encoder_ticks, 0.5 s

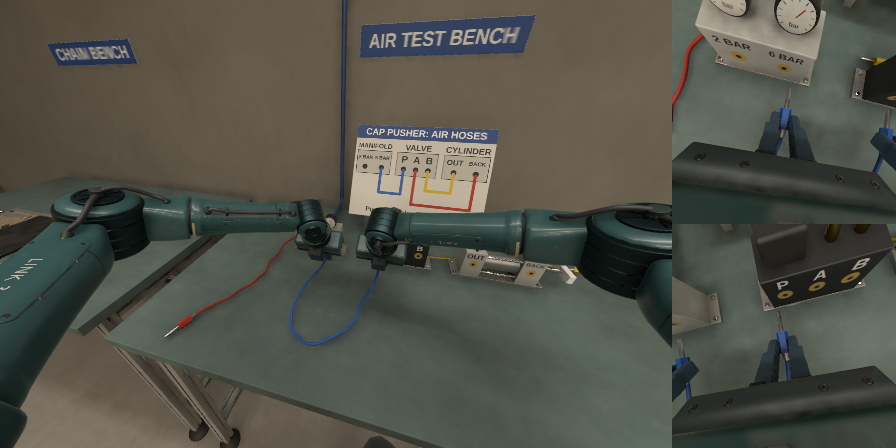R joints 96 12 -109 81 -112 68 -97, 593 -29 62, 50 -5 -86, -11 -99 0, 14. L joints 94 30 -105 89 66 -61 64, 604 122 62, 50 -4 -87, -8 -100 0, 14. Torso joints 371. Base. Camera 118 14 471, 84 14 -52, 16 -99 0
3143,2185,812,2969,770,2816,948,14,3116,2389,853,3059,2802,1352,2772,14,371,0,0,2048

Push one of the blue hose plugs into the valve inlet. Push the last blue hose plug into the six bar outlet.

3134,2181,806,2965,759,2807,950,0,3104,2386,851,3052,2796,1366,2761,0,371,0,0,2048
